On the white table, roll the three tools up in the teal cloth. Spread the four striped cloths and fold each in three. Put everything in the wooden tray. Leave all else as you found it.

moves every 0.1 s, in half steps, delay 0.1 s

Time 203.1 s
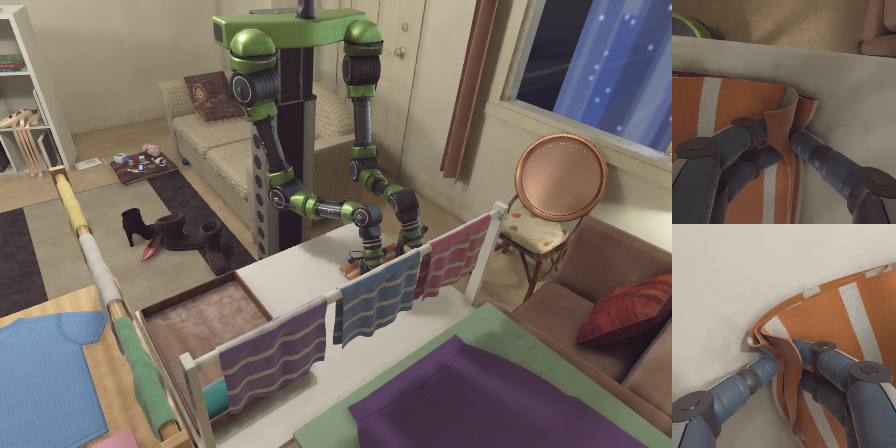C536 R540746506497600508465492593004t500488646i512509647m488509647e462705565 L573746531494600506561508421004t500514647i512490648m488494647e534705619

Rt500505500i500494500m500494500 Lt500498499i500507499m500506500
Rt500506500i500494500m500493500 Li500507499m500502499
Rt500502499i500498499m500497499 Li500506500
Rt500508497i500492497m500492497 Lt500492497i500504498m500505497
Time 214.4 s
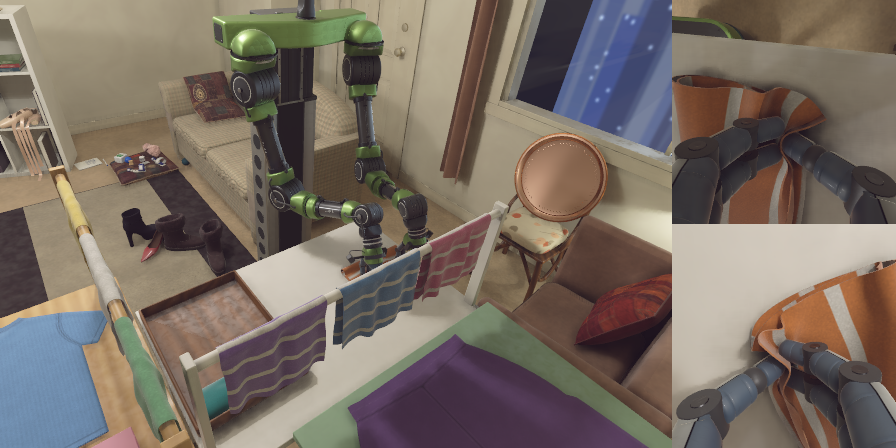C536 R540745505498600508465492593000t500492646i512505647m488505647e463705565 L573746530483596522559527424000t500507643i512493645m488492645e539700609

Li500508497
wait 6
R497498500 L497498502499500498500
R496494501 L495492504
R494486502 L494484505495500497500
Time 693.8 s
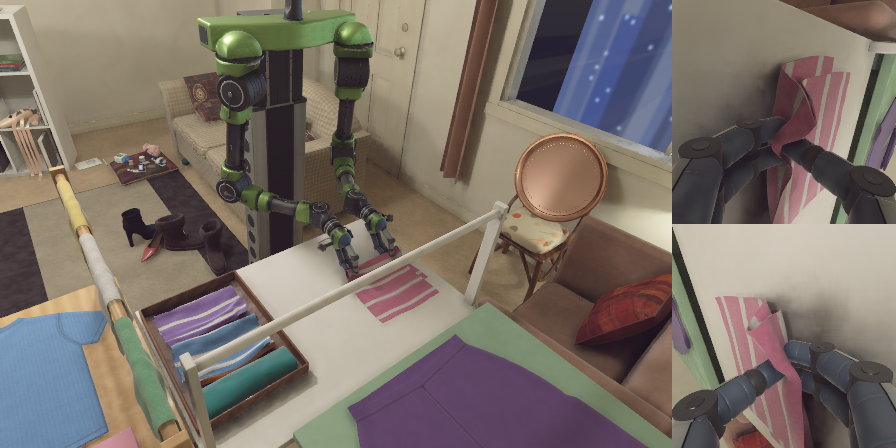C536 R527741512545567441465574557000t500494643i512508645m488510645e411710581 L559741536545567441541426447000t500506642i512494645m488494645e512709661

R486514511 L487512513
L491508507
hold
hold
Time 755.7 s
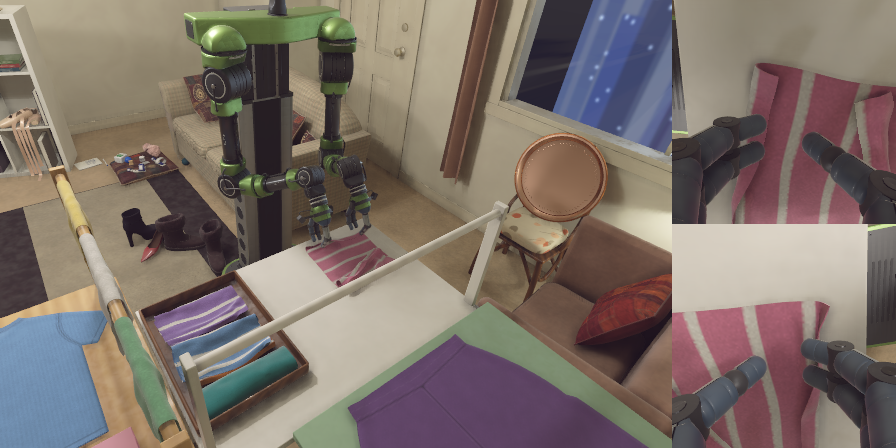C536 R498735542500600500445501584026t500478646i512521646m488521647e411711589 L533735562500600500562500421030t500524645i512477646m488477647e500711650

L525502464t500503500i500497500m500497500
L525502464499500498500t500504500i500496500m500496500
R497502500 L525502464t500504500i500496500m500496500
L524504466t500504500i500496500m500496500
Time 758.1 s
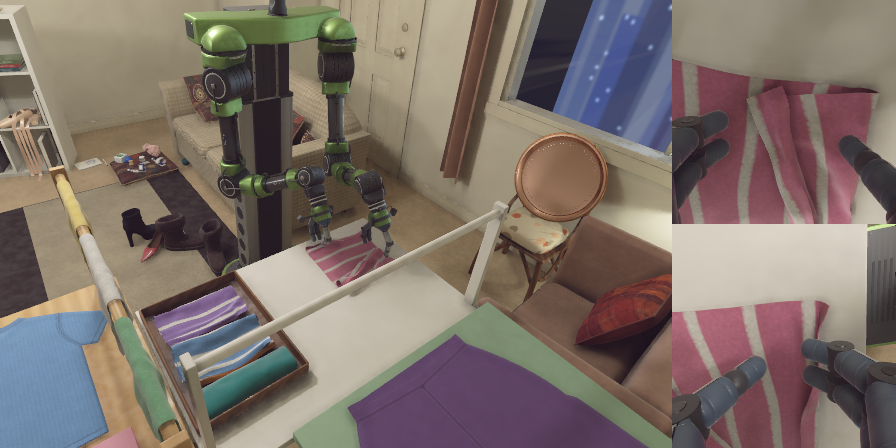C536 R498735542500600500445501584026t500478646i512521646m488521647e411711589 L549739542502600497562497421084t500551646i512450647m488450647e506708633

L497536500
L497534500
L497526500503500500500
L497520500t500503500i500498500m500498500
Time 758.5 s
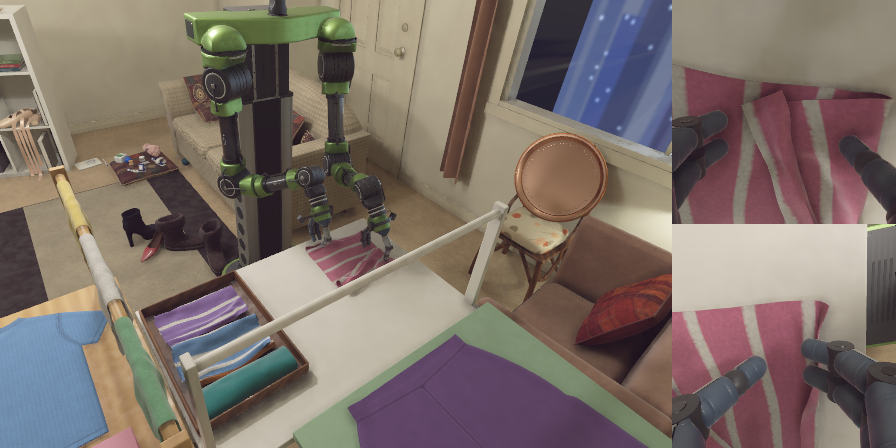C536 R498735542500600500445501584026t500478646i512521646m488521647e411711589 L549744542502600497562497422084t500551646i512450647m488450647e506708634

L499514498
Lt500502500i500498500m500498500
hold
hold
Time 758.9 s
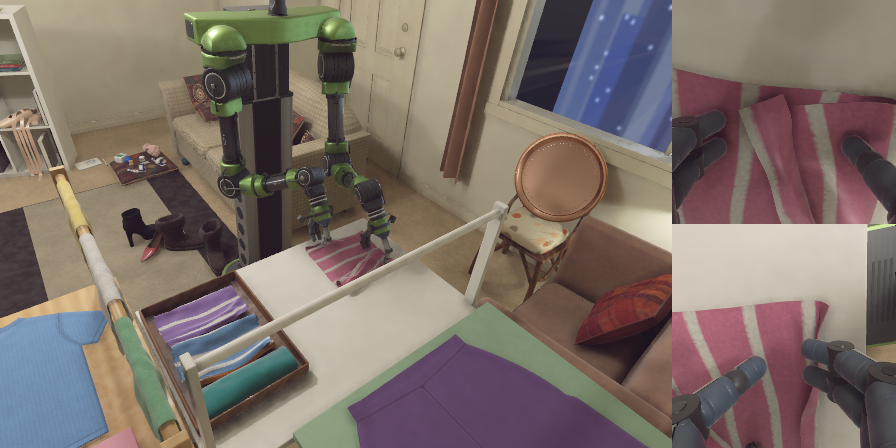C536 R498735542500600500445501584026t500478646i512521646m488521647e411711589 L549746542502600498562498421089t500554646i512448647m488448647e506708634

L498504497t500503500i500496500m500497500
L501502494t500504500i500494500m500494500
L502502493t500505500i500493500m500493500
L502502493t500504500i500493500m500493500
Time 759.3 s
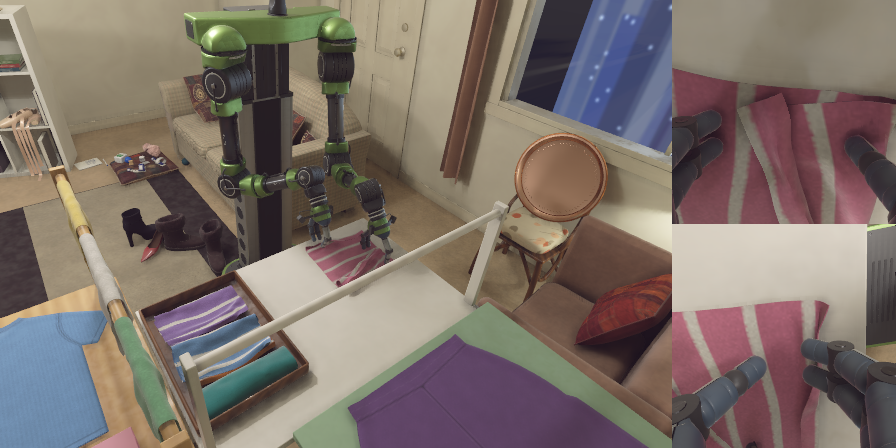C536 R498735542500600500445501584026t500478646i512521646m488521647e411711589 L549746541501600499562498421097t500557646i512443647m488443647e507708633

L502502493500500500500t500504500i500493499m500493499
L504502492t500505500i500492499m500492499
L504502492
L504502492t500505500i500497500m500497500
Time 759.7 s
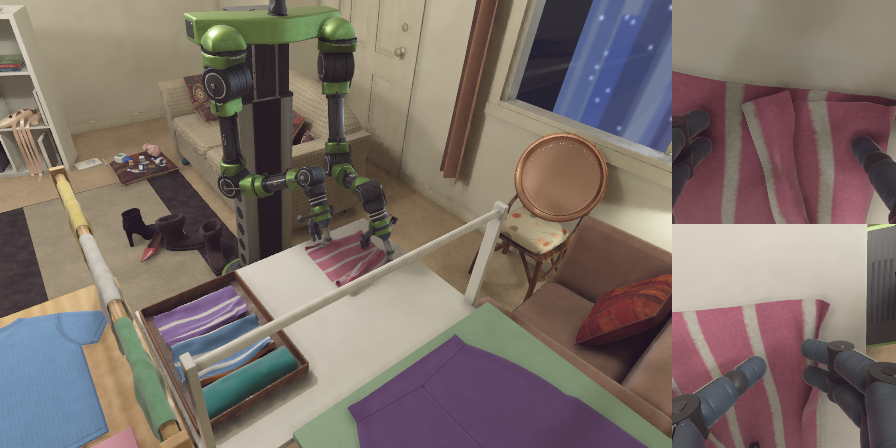C536 R498735542500600500445501584026t500478646i512521646m488521647e411711589 L550746540501600499562498421111t500563646i512435646m488435646e507707632

L503502490i500500501m500500501
L503502490t500505500i500499501m500499501
L504502492m500499500
L502502493t500504500i500497500m500497500
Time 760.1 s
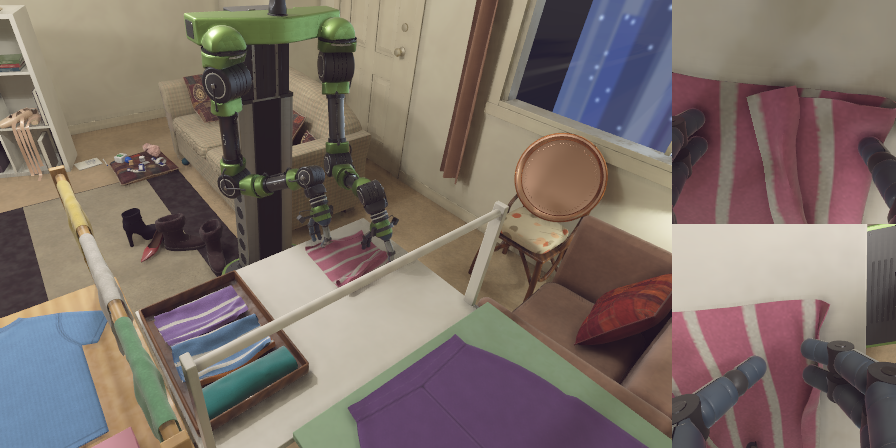C536 R498735542500600500445501584026t500478646i512521646m488521647e411711589 L551746539501600499562498421119t500568646i512432647m488433647e508707631

L502502493t500503500i500497500
L501500494m500498500
L501496494
L500492497t500499500i500501500m500501500
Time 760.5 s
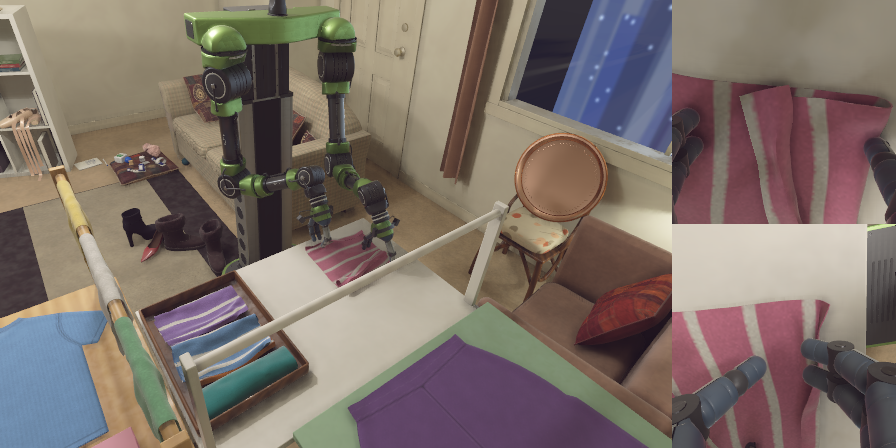C536 R498735542500600500445501584026t500478646i512521646m488521647e411711590 L552746538501600499562498421124t500571646i512429646m488430646e508707630

L500482497
L499476498499500498500t500496501i500504501m500504501
L498474497t500498500i500503500m500502500
L498480497t500498501i500502501m500502501
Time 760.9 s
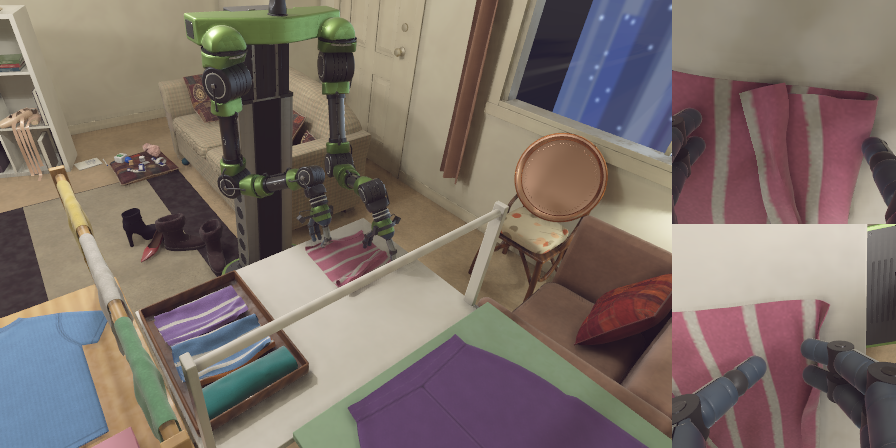C536 R498735542500600500445501584026t500478646i512521646m488521647e411711590 L552742538502600498562497421118t500568646i512432647m488433647e508707629

L501484494t500499500i500502500m500502500
L501488494i500501500m500501500
L502488493501500502500t500495501i500504501m500504501
L502490493t500497499i500503499m500503499
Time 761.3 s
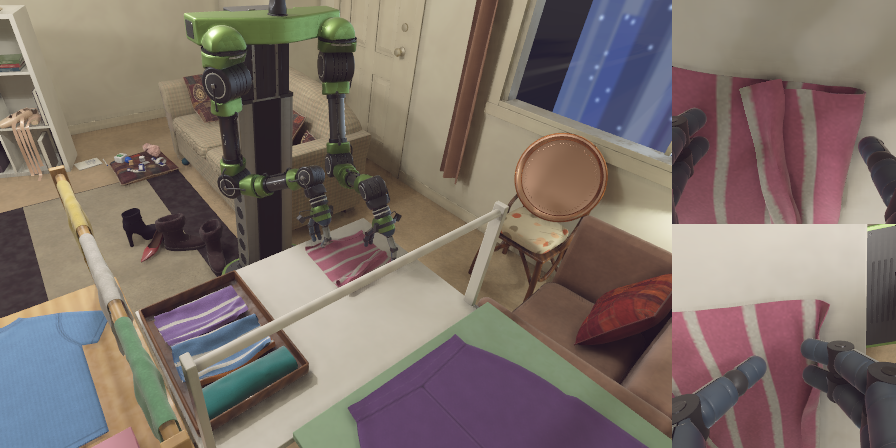C536 R498735542500600500445501584026t500478646i512521646m488521647e411711590 L552740537502600498562497421114t500566647i512434647m488435647e509706628

L502490493i500503499m500503499
L504492492501500502500t500498499i500502499m500503499
L504492492t500496500i500504500m500504500
L504494489503500500500t500495500i500505500m500505500
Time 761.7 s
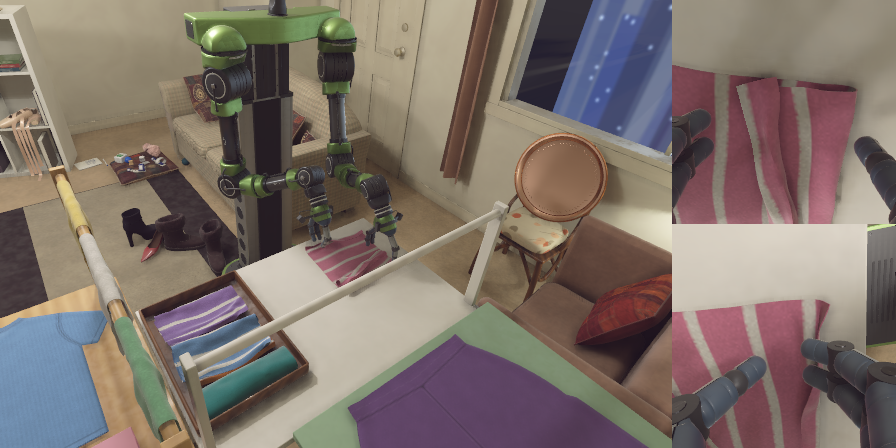C536 R498735542500600500445501584026t500478646i512521646m488521647e411711590 L553738536501600498562498421106t500562646i512439647m488440647e510705626

L504496489t500496500i500505500m500505500
L504498489503500500500t500496500i500505500m500505500
L505498491t500496500i500504500
L504498492
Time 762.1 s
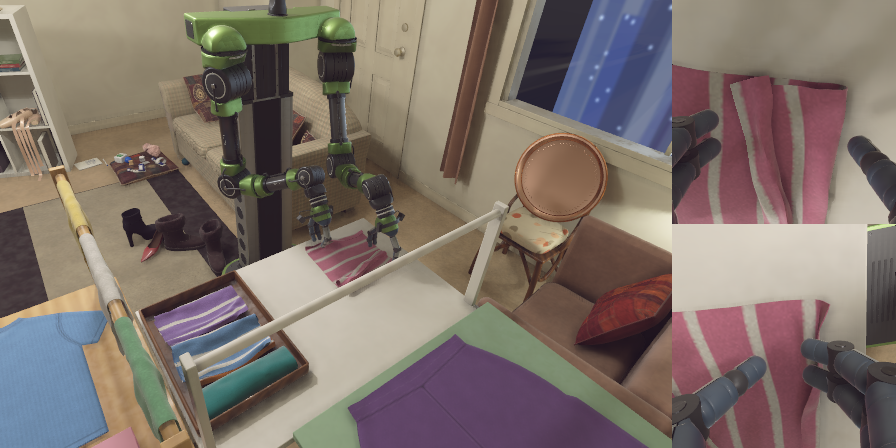C536 R498735542500600500445501584026t500478646i512521646m488521647e411711590 L554737535501600500562499421096t500558646i512444647m488445647e510705624

Lt500494501i500505501m500505501
L499502496t500499500i500501500m500501500
Lt500496500i500504500m500504500
Lt500501499i500499499m500499499
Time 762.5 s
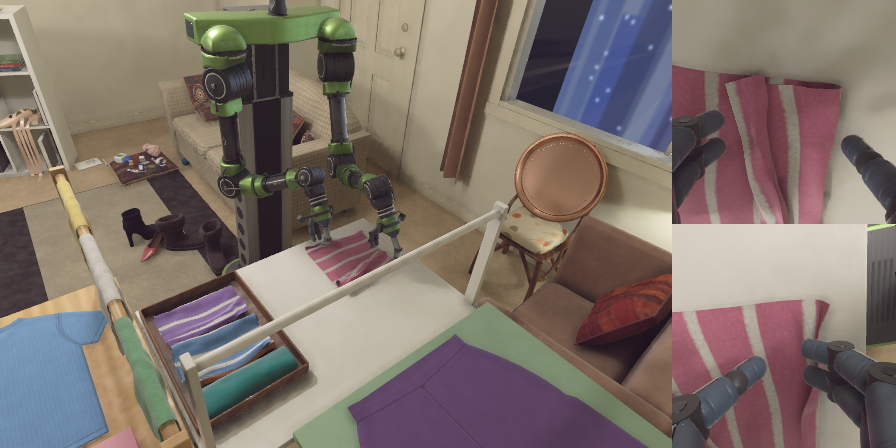C536 R498735542500600500445501584026t500478646i512521646m488521647e411711590 L555737534501600500562499421087t500553646i512448647m488449647e511704623

L497502500i500499500m500498500
Li500498500
L495504504m500499500
L493508511
L488514520t500497500i500502500m500502500
L482520529499500498500t500493500i500505500m500504500
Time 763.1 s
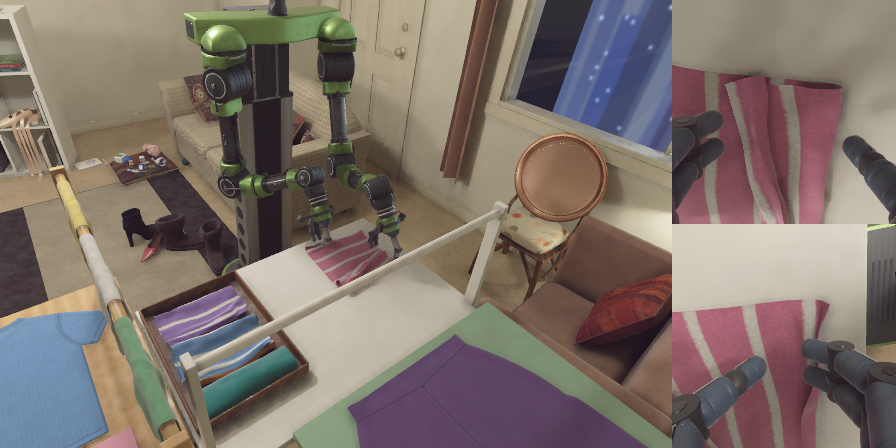C536 R498735542500600500445501584026t500478646i512521646m488521647e411711590 L554738535501600500562499421090t500554645i512447647m488447647e510705624

L482524532496500498500t500498500i500501500m500502500
L484526531i500501500
L488524520
L492524512
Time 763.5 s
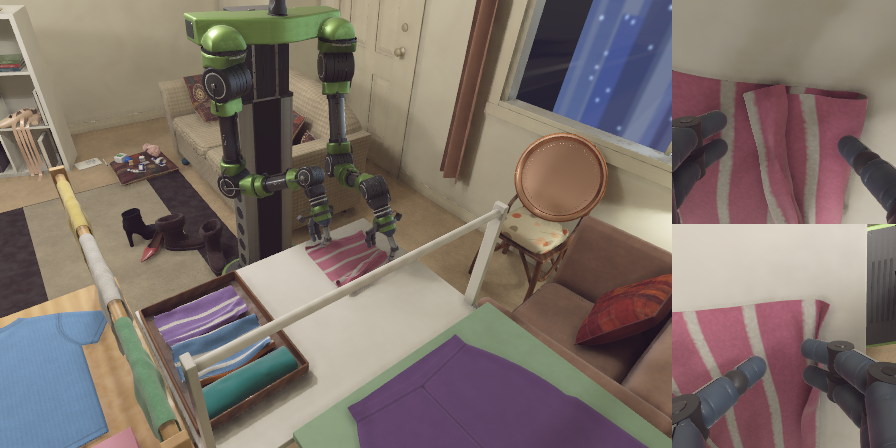C536 R498735542500600500445501584026t500478646i512521646m488521647e411711590 L552741540501600498562498421085t500551645i512449647m488449647e508707631

L495524504
L497524502
L497520500t500501500i500499500m500499500
L497516500
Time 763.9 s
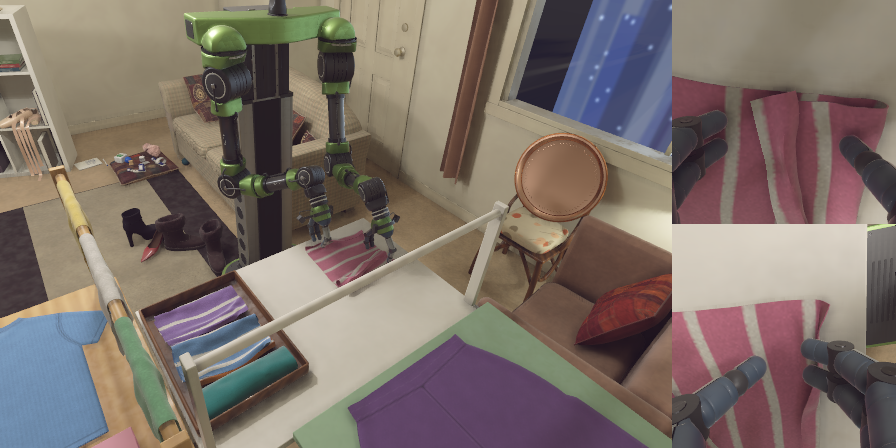C536 R498735542500600500445501584026t500478646i512521646m488521647e411711589 L552745541501600498562498421085t500551645i512449647m488449647e507707632

Lt500504500i500497500m500497500
L499504496503500500500t500503500i500497500
L501504494t500505500i500494500m500495500
L502504493i500494500m500495500
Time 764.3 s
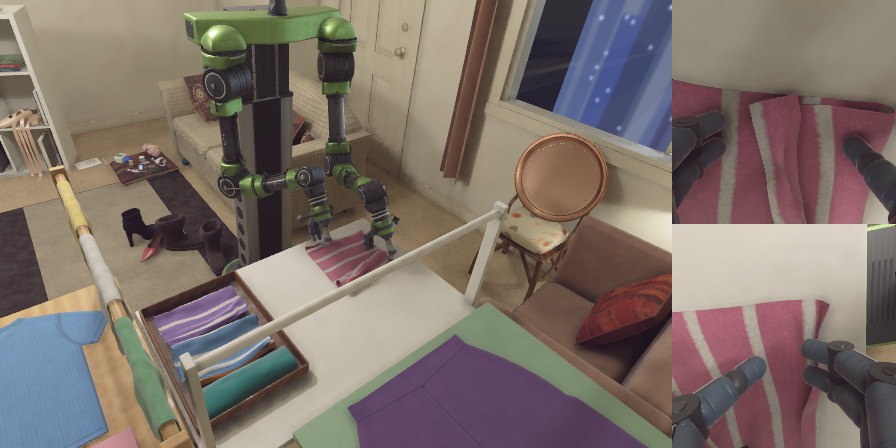C536 R498735542500600500445501584026t500478646i512521646m488521647e411711589 L552746540501600499562498421090t500555645i512447647m488447647e508707631

L504504492500500500500t500505500i500492500m500494500
L502502493i500493500
L504502492t500505500i500492499m500494500
L502502493i500494499
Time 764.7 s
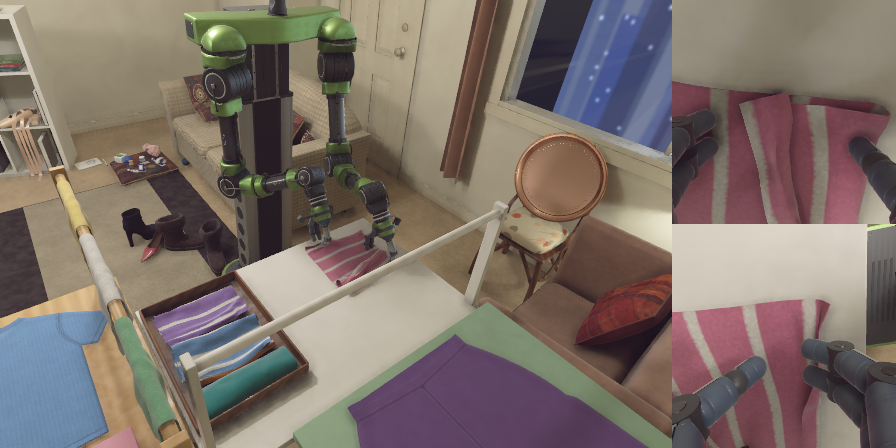C536 R498735542500600500445501584026t500478646i512521646m488521647e411711589 L553746539501600499562499421102t500560645i512440647m488441647e508707630

L504502492t500505500i500493499m500494500
L502502493i500498500
L504502492t500504500i500499500m500494499
L502502493t500503500
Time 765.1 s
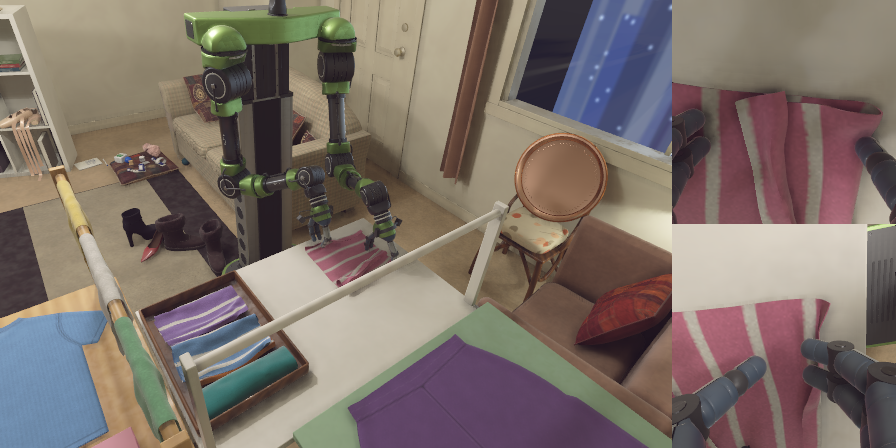C536 R498735542500600500445501584026t500478646i512521646m488521647e411711590 L553746538501600499562499421114t500565645i512433646m488435647e509706629

L502502493t500504500i500498500m500494499
L501500494m500498500
L501496494t500501500i500499500m500501500
L499488496499500498500i500501501m500503501
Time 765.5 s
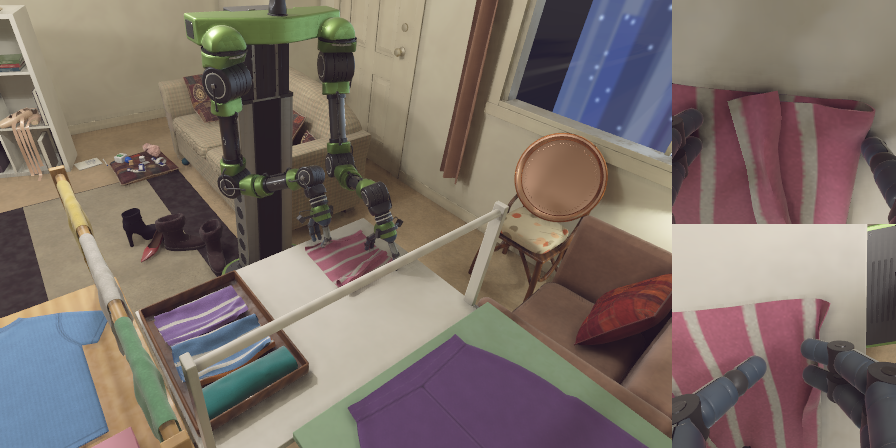C536 R498735542500600500445501584026t500478646i512521646m488521647e411711590 L554746537501600499562499421122t500569645i512431646m488430646e509706628

L499482496t500497501i500504501m500503501
L499476498498500497500t500499500i500502500
L499476498t500498500i500501500
L499482498t500495501i500503501m500504501
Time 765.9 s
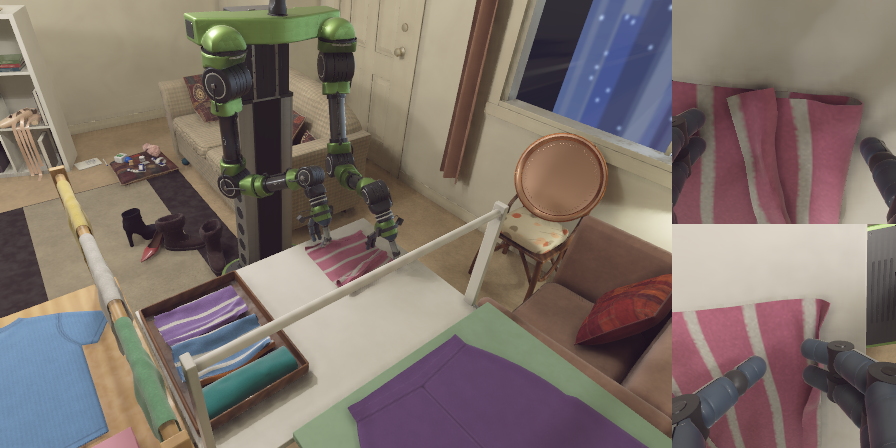C536 R498735542500600500445501584026t500478646i512521646m488521647e411711590 L555743537502600498562497421117t500568646i512434647m488433647e509706628

L499486496t500496500i500504500m500504500
L498490494501500502500
L498490494t500497499i500504499m500503499
L498492494i500503500m500503500
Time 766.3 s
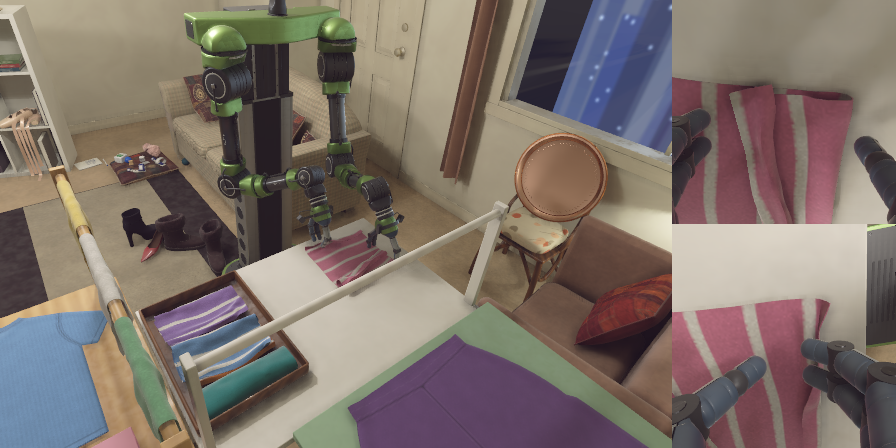C536 R498735542500600500445501584026t500478646i512521646m488521647e411711590 L555740536502600498562497421109t500563646i512438647m488437647e510706627

L499492496t500496500i500504500m500504500
L499492493t500499500i500501500m500501500
L499494493501500502500t500496501i500504501m500502501
L499494493t500497500i500504500m500502500
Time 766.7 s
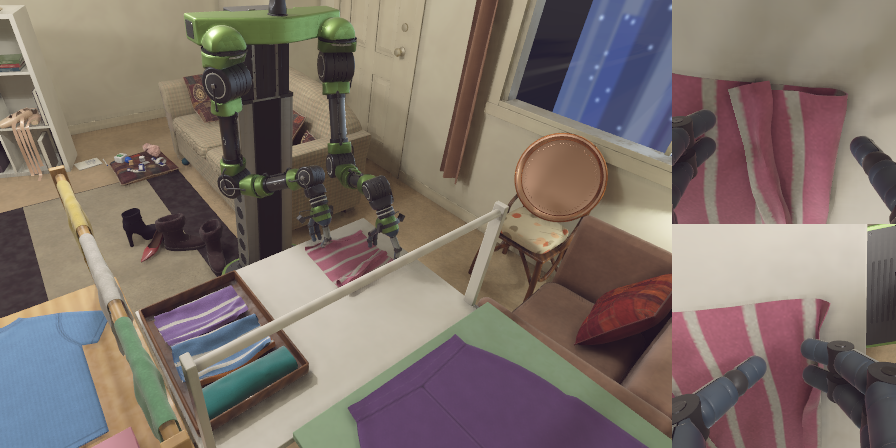C536 R498735542500600500445501584026t500478646i512521646m488521647e411711590 L555739536502600498562497421102t500560646i512442647m488440647e510705626

L499496493t500496500i500505500m500504500
L498496491t500496500i500504500
L498496491503500500500t500496500i500505500m500503500
L497496490t500496500m500504500
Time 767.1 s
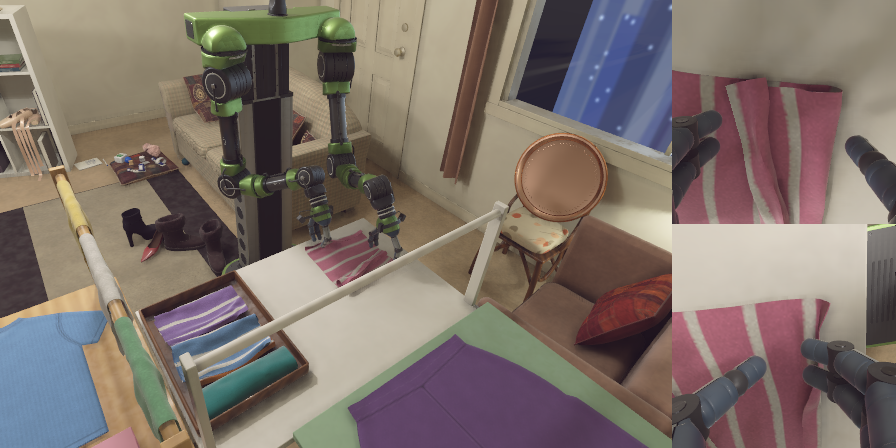C536 R498735542500600500445501584026t500478646i512521646m488521647e411711590 L555738535501600498562498421093t500555646i512447647m488444647e511705624

L498498488t500496500i500505500m500509500
L498500488t500496500m500504500
L498500491t500496500i500504500m500504500
L498500491t500501500i500500499m500499500
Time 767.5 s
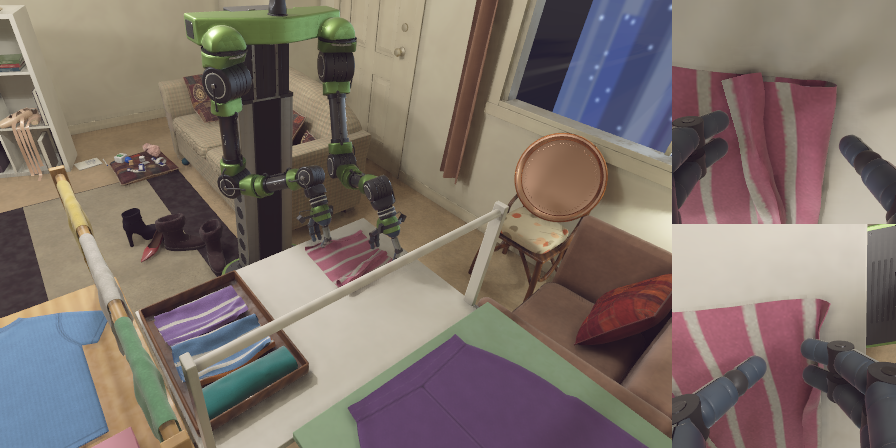C536 R498735542500600500445501584026t500478646i512521646m488521647e411711590 L555737533501600500562499421082t500550646i512452647m488450647e511704622

Lt500497500i500503500m500503500
Li500501500
Lt500498500i500502501m500501500
Lt500495500i500505500m500504500
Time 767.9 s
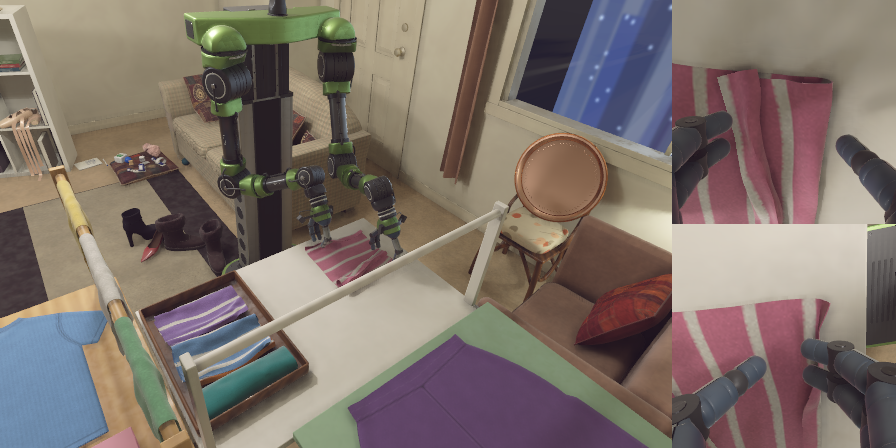C536 R498735542500600500445501584026t500478646i512521646m488521647e411711590 L555737532501600500562499421077t500548646i512454647m488452647e511703622

Lt500499500i500501500m500500499
Li500499500m500501500
R499502496m500499500 Li500499500m500501500
R506502485 Lm500502500
R518502471503498500500t500501500 L498502497501500502500t500497500i500502500m500504500
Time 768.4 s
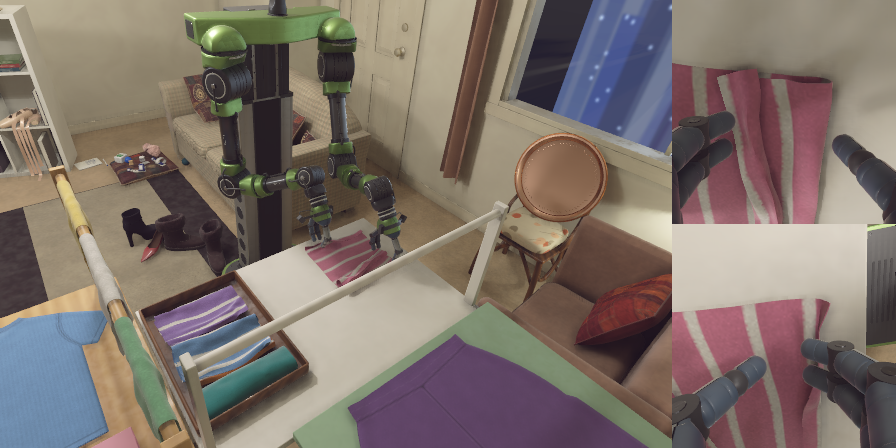C536 R498735542500600500445501584026t500478646i512521646m488521647e411711589 L555737532501600499562499421075t500546646i512455647m488454647e511703622

R534502450i500499501 L496502495m500502500
R547502434i500501501m500499500 L498502494500498503500t500493500i500505500m500504500
R554504426502498499500t500501500i500498500 L498502494500498503500t500499500i500501500m500501500
R556504425503498498500i500499500m500498500 L496502495500498503500t500496500i500503500m500504500
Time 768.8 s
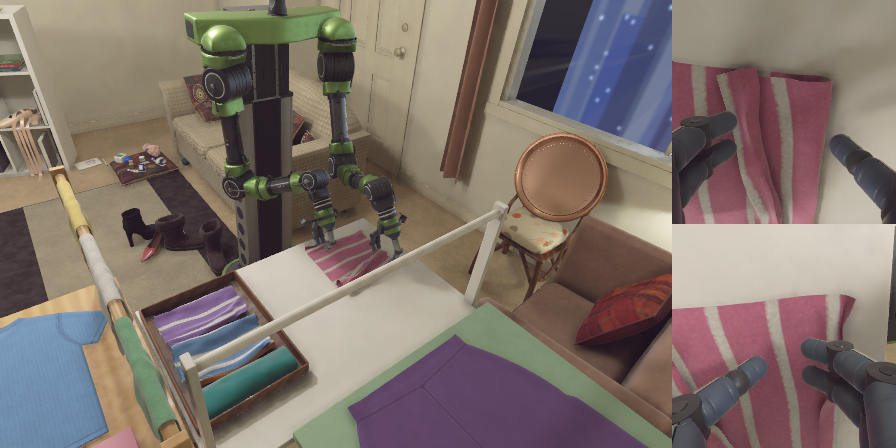C536 R503735536500600501445499583025t500479646i512521647m488520647e418711586 L555737532500600500562500421069t500543646i512457647m488457647e512703621

R554504429504498499500t500501500i500498500 L496502495500498503500i500503500
R551504432504498499500 L495504494t500495500i500505500m500505500
R547506434t500501500i500498500 L495504494500498503500t500496500i500505500m500505500
R546506438502496499500m500499500 L496504495t500495500i500505500m500505500
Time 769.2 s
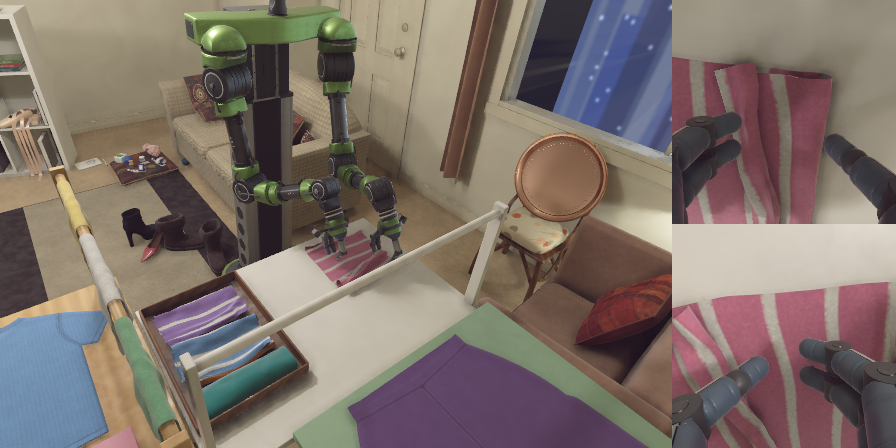C536 R513735524500600503444497583022t500480646i512519647m488519647e431708576 L555738531498600499563501422059t500538646i512462647m488461647e512703620

R542506441502496499500t500501500 L496504495501500504500i500505500m500505500
R541506445503496498500i500499500m500499500 Li500502500m500502500
R537508450t500502500i500499500 L496504495501500504500t500494498i500505499m500505499
R532508454503498498500t500501500m500499500 L496506495500498503500t500495500i500505500m500505500
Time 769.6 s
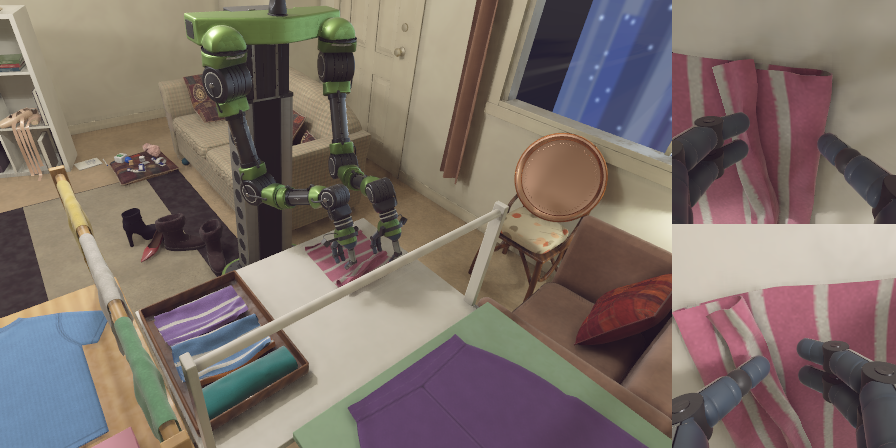C536 R521736514501600505442496581020t500481646i512518647m488518647e439705570 L555738530496600500563502422051t500534646i512466647m488466647e512702619

R529508459t500504499i500496499m500496499 L498506494500498503500t500496500i500505500m500505500
R526508462503498498500t500501500i500499500m500499500 L499506496500498503500t500496500i500505500m500505500
R522510467t500504499i500497499m500497499 L499506496t500496500i500505500m500505500
R520510471504498499500t500499500i500499500m500499500 L498506497500498503500t500498500i500502500m500501500
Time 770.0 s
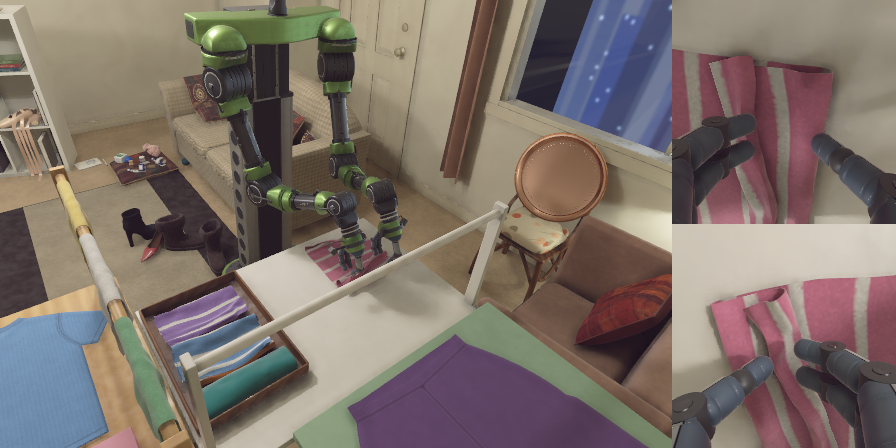C536 R526737508501600507441495581016t500483645i512516646m488516647e444702565 L555739529494600499564503423039t500528645i512472647m488472646e513702619

R515510478t500503499i500497499m500497499 L498508497t500495499i500504499m500504499
R512510480504498499500t500499500i500501500m500501500 L498508497500498503500t500496500i500505500m500505500
R506512485t500503499i500499499m500498499 L499508498t500496500
R504514489503498500500t500500501i500500501m500500501 L499510498500500503500t500497501i500504501m500504501
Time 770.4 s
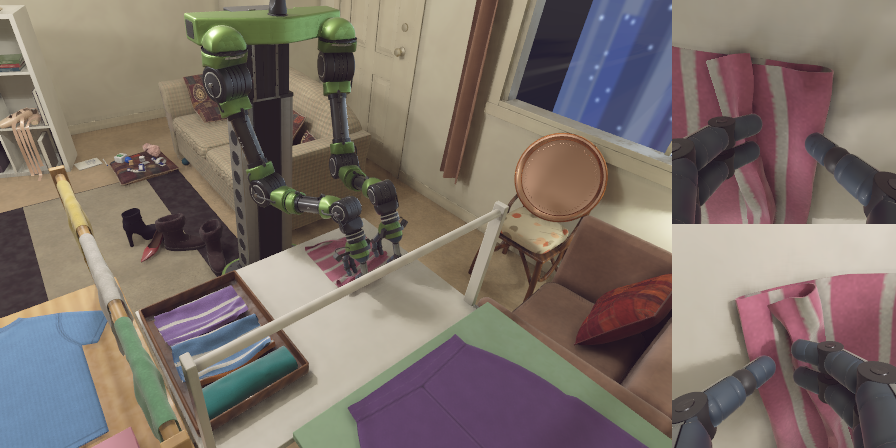C536 R529739504501600509441494580013t500485645i512515646m488514646e446700562 L555740529493600499564504424029t500523645i512477646m488476646e513702619

R502518493503498500500t500501500i500499500m500499500 L499516498501500502500t500499500i500501500m500501500
R502524496503498500500t500500501i500499501m500500501 L499522498501500502500t500495499i500504499m500504499
R499528498t500502500i500499500m500498500 L500528497501500502500t500499500i500502500m500502500
R498530497503500500500t500503499i500498499m500497499 L499530498501500502500t500501500i500500501m500501500
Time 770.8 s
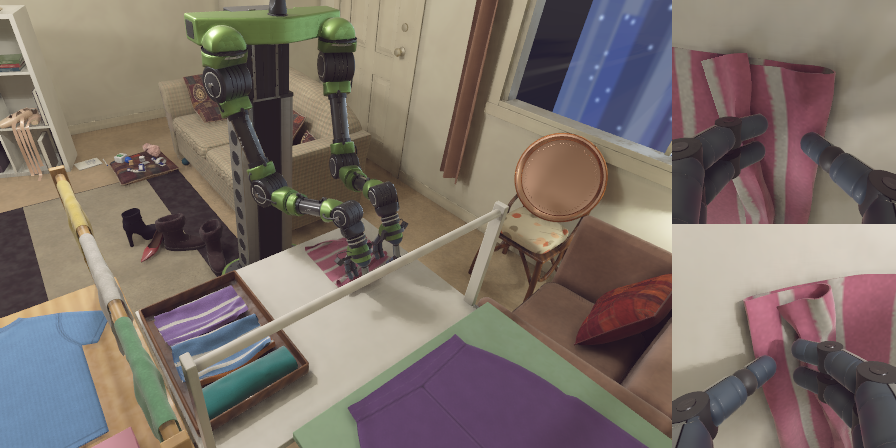C536 R530742503501599510440492579011t500486645i512514646m488514647e447699561 L555742529492600499564505424022t500520645i512481646m488480646e513702619

R496524498t500502499m500498499 L499524498t500502501i500499501
R497516500501500502500t500497500i500502500m500502500 L499516498t500503500i500497500m500497500
Rt500495501i500504501m500505501 L497508500
Rt500494501i500506501m500506501 L496504501t500504500i500496499m500496500
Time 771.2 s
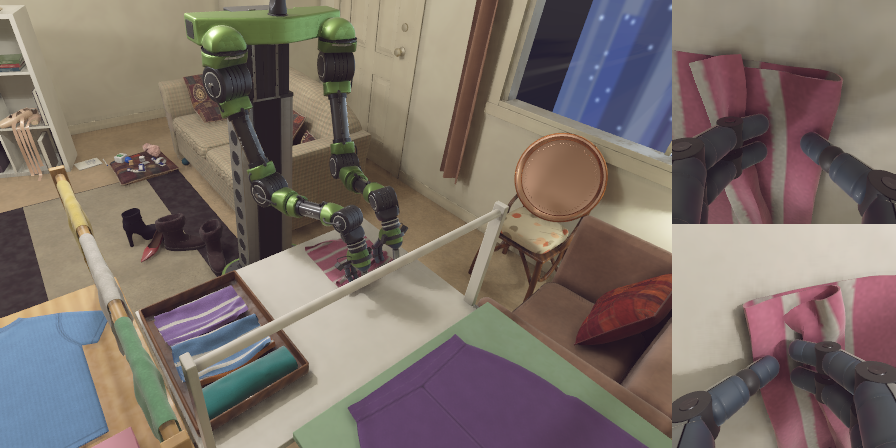C536 R530745503500599512440491579010t500486645i512513646m488513646e447699561 L555745529491600500564506424026t500522645i512479647m488479646e513702619

R496502501499500498500t500495501i500505501m500506501 Lm500497500
R494502502t500496500i500504500 L494502502t500504500i500496500m500496500
R492502503498500497500t500495500i500504500m500505500 L495502504t500504500i500496500m500496500
R492502506i500504500 L494502505499500498500t500504500i500496500m500496500
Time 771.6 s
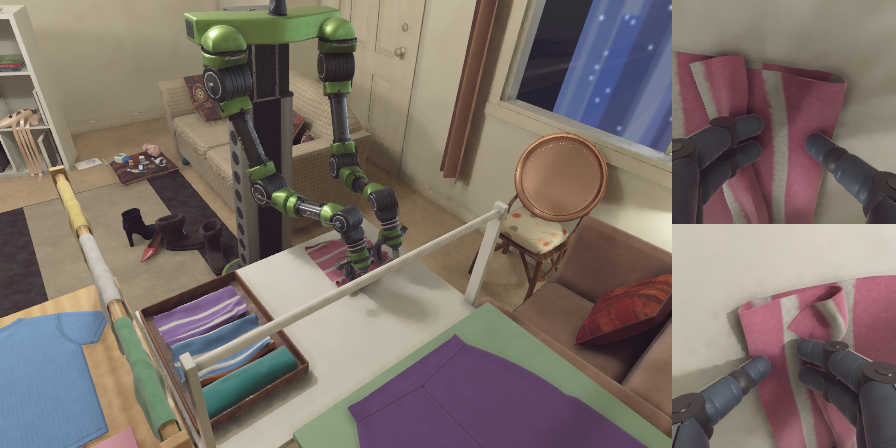C536 R530745503501599511440492579022t500480645i512519646m488519647e447700561 L555746529491600500564506424034t500526645i512475646m488475646e513702619

R492502506t500495500i500505500m500505499 L494502505t500504500i500496500m500496500
R492502506499500498500i500504500m500504500 L492502506t500504500i500496500m500496500
R492502506499500498500t500496500i500505500m500505500 L492500506t500504500i500496500m500496500
R491502507496500498500t500496500i500504500m500504500 L492500506499500498500t500504500i500496500m500496500
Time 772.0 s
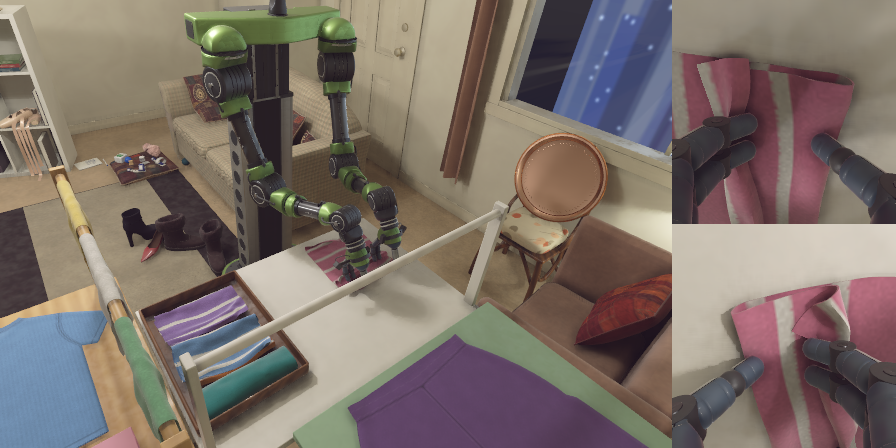C536 R529745504502599510440493580032t500475645i512524646m488524647e445701563 L554746530492600499564505424043t500531645i512471646m488470647e512703621

R492502509t500495500i500505500m500505500 L492502506t500504500i500496500m500496500
R492500509 L493502508t500504500i500496500m500496500
R492500509499500498500t500496500i500505500m500504500 L493502508t500504500i500496500m500496500
R491502507t500496500i500504500m500504500 L493502508t500504500i500496500m500496500
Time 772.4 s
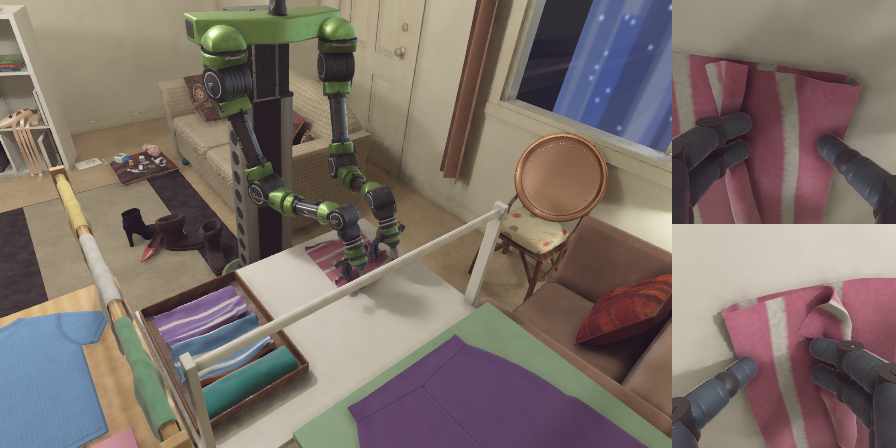C536 R528745506502600508440495580042t500470645i512529647m488529647e444702564 L553746531492600498564504423052t500535645i512466646m488466646e512704622

R491502507499500498500t500495500i500505500m500505500 L491502507499500498500t500504500i500496500m500496500
R491502507 L491502507t500504500i500496500m500496500
R491502507499500498500t500496500i500505500m500505500 L491502507t500504500i500495500m500494500
R491502507499500498500t500496500i500504500 L493502508t500504500
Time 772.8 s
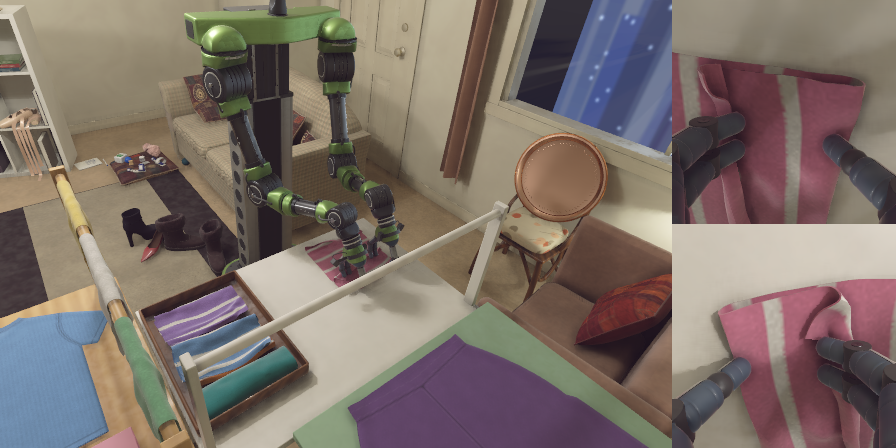C536 R527745507503600507440496580052t500465645i512533646m488534647e442703566 L552746532493600498564503423061t500540645i512462646m488462646e511704624

R492502506498500497500t500495500i500505500m500505500 L492502506499500498500t500505500i500495500m500495500
R492502506i500504500 L492500506t500505500m500497500
Ri500504500 Li500496500
Ri500503500 Lt500503500
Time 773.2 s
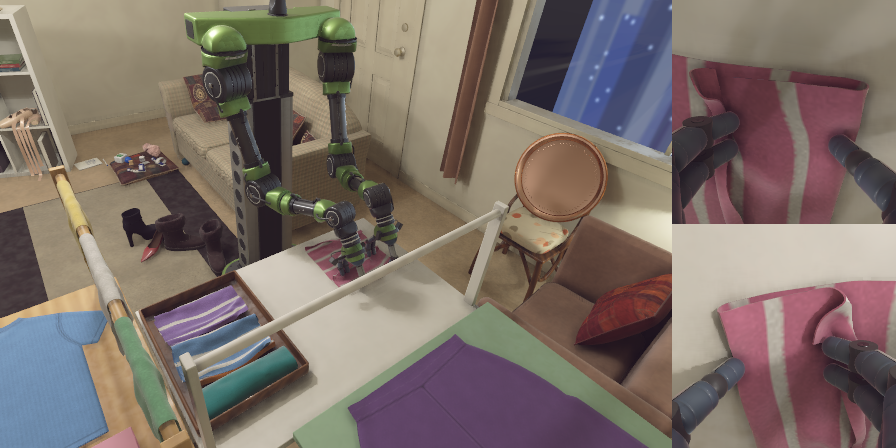C536 R526745508504600506440498580061t500460645i512538646m488538647e440704567 L552746534493600497564502423070t500544645i512458646m488457646e510705625

Ri500503500
Lt500500501i500500501
Lt500499500
Ri500501501 Li500501500
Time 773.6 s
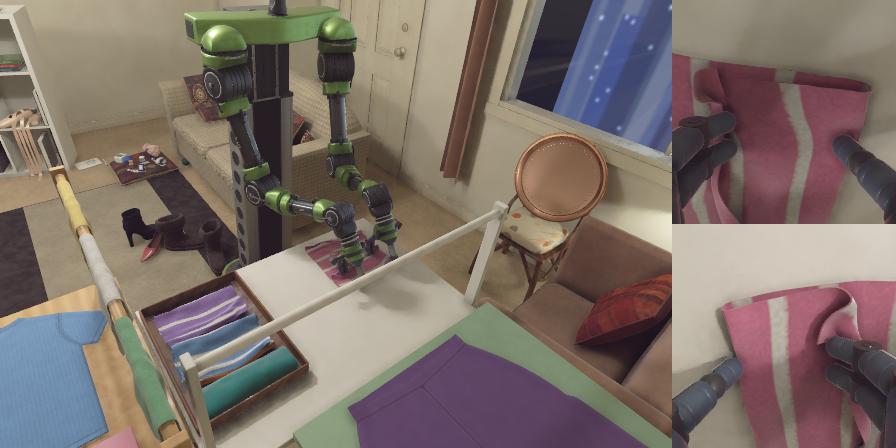C536 R526745508504600506440498580063t500460645i512540646m488539647e440704567 L551745534494600497564502423072t500546646i512456647m488457646e510705625

Rt500498500i500504501m500503500 Lt500502500i500498500m500498500
R494502502 L497502502t500502500
R492502503t500496500i500506500m500505500 L495502504t500504500i500495500m500495500
R492502506t500496500 L494502505t500504500i500496500m500496500
R492502506t500495500i500507499m500505500 L492502506t500506500i500495500m500496500
